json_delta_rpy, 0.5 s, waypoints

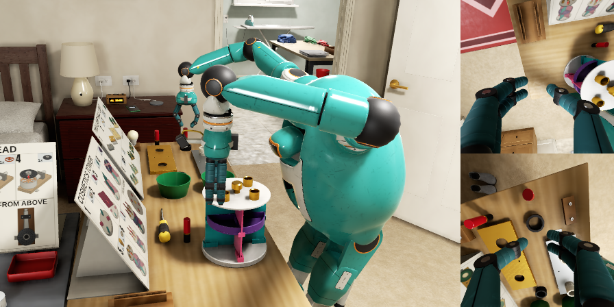R 371 -645 922, 0 1 -100, -98 22 0, 30, tips 0 -24 145, 12 23 146, -12 24 146. L 452 387 1100, 0 -1 -100, -23 -97 1, 29, tips 0 24 146, 12 -23 147, -12 -23 147. Base. Camera 627 1212 1524, -22 -90 -37, -97 23 3

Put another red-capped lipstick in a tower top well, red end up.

{"right": {"position": {"x": -0.8, "y": -73.0, "z": -16.0}, "rotation": {"roll": -0.1, "pitch": -0.7, "yaw": 0.0}, "thumb": {"thumb_x": 0.0, "thumb_y": 0.2, "thumb_z": 0.0}, "index": {"index_x": 0.0, "index_y": 0.1, "index_z": -0.1}, "middle": {"middle_x": 0.0, "middle_y": 0.1, "middle_z": -0.1}}, "left": {"position": {"x": 0.1, "y": 0.0, "z": 0.0}, "thumb": {"thumb_x": 0.0, "thumb_y": 0.3, "thumb_z": 0.1}, "index": {"index_x": 0.0, "index_y": 0.3, "index_z": 0.4}, "middle": {"middle_x": 0.0, "middle_y": -0.4, "middle_z": 0.5}}}
